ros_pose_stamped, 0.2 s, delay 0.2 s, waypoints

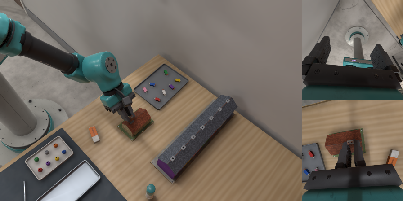R 785 -118 78, 50 -30 -81, -50 -86 1, 11. L 656 223 346, 0 0 -100, 0 -100 0, 94. Camera 923 -471 756, -9 54 -84, 97 25 5
right_pose: {position: {x: 0.7851, y: -0.1179, z: 0.0784}, orientation: {x: 0.920, y: -0.247, z: 0.294, w: 0.082}}
right_gripper: {position: 0.0107}
left_pose: {position: {x: 0.6560, y: 0.2234, z: 0.3457}, orientation: {x: -1.000, y: 0.000, z: 0.000, w: 0.000}}
left_gripper: {position: 0.0940}

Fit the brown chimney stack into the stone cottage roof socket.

right_pose: {position: {x: 0.7849, y: -0.1181, z: 0.0767}, orientation: {x: 0.919, y: -0.251, z: 0.293, w: 0.083}}
right_gripper: {position: 0.0005}
left_pose: {position: {x: 0.6563, y: 0.2234, z: 0.3454}, orientation: {x: -1.000, y: 0.000, z: 0.000, w: 0.000}}
